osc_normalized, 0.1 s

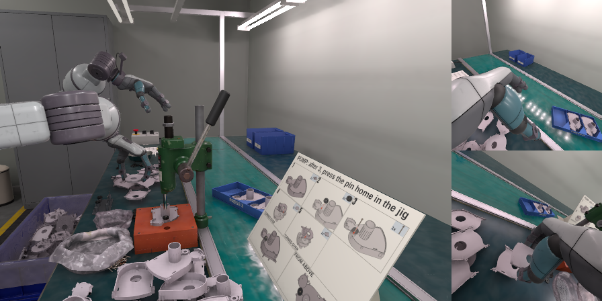R 676 252 865, 0 0 -100, 95 -31 0, 59, tips 21 17 153, 30 97 155, 7 97 155. L 776 336 1123, 50 -39 -78, -61 -79 0, 108, tips 22 4 153, 33 -123 156, 9 -125 154. Base. Camera 724 -904 1231, 26 94 -23, 96 -27 1

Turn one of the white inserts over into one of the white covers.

[0.001, 0.011, -0.061, -0.006, -0.005, -0.016, 0.25, 0.000, 0.000, 0.000, 0.000, 0.000, 0.000, 0.000, 0.000, 0.000, 0.000, 0.000, 0.000, 0.000, 0.000, 0.000, -0.52, 0.000, -0.022, 0.001, 0.000, 0.018, 0.004, 0.000, 0.024, 0.000, 0.000, 0.000, 0.000]
